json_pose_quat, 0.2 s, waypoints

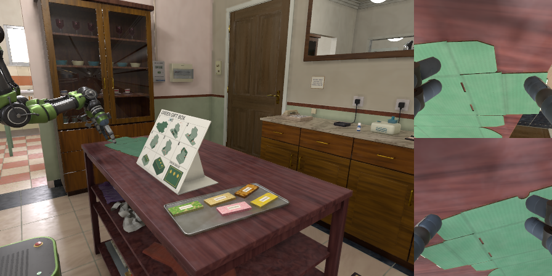R 555 -113 103, 34 8 -94, -7 100 6, 80, tips 0 -49 146, 12 48 147, -12 48 147. L 550 148 103, 32 -5 -95, -3 100 -6, 79, tips 0 49 146, 12 -47 147, -12 -47 147. Base. Camera 253 -1503 431, 54 81 -24, 84 -55 1
{"right": {"position": [0.555, -0.113, 0.103], "rotation": [0.172, -0.028, 0.984, 0.034], "gripper": 0.080, "thumb": [0.000, -0.049, 0.146], "index": [0.012, 0.048, 0.147], "middle": [-0.012, 0.048, 0.147]}, "left": {"position": [0.550, 0.148, 0.103], "rotation": [0.161, -0.018, 0.986, -0.028], "gripper": 0.079, "thumb": [0.000, 0.049, 0.146], "index": [0.012, -0.047, 0.147], "middle": [-0.012, -0.047, 0.147]}, "base": [0.000, 0.000, 0.000]}

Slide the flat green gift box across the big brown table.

{"right": {"position": [0.625, -0.100, 0.089], "rotation": [0.170, -0.079, 0.977, 0.096], "index": [0.012, 0.047, 0.147], "middle": [-0.012, 0.047, 0.147]}, "left": {"position": [0.610, 0.125, 0.090], "rotation": [0.132, -0.059, 0.986, -0.083], "gripper": 0.080, "index": [0.012, -0.048, 0.147], "middle": [-0.012, -0.048, 0.147]}}
